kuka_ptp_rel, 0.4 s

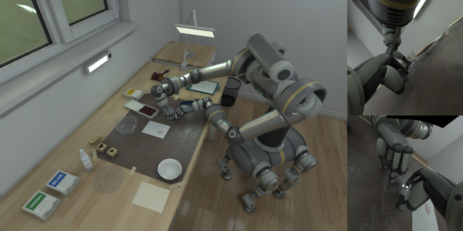R joints 77 46 -41 81 96 -99 -91, 639 -256 14, 0 0 -100, -44 90 0, 18, tips 15 18 91, 14 61 91, 5 37 56, -8 36 50, -18 34 45. L joints 73 -17 -90 78 -37 -87 87, 593 -274 17, 64 -9 -76, -76 7 -65, 0, tips 18 -37 68, 13 -49 107, 5 -36 62, -8 -33 56, -19 -32 50. Torso joints 121. Camera 987 614 874, -29 -69 -66, -92 39 0

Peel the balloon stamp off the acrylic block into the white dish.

R: PTP_REL {A1 1.95, A2 -1.35, A3 -1.38, A4 -2.29, A5 -0.36, A6 -4.08, A7 -5.97}
R: GRIP(2.9)
R: SET_thumb({thumb_x -0.5, thumb_y 2.6, thumb_z -1.3})
R: SET_index({index_x 0.8, index_y -2.5, index_z -2.0})
R: SET_middle({middle_x 0.0, middle_y 1.0, middle_z -0.8})
R: SET_ring({ring_x -0.1, ring_y -0.1, ring_z -1.0})
R: SET_little({little_x -0.4, little_y 1.0, little_z -1.3})
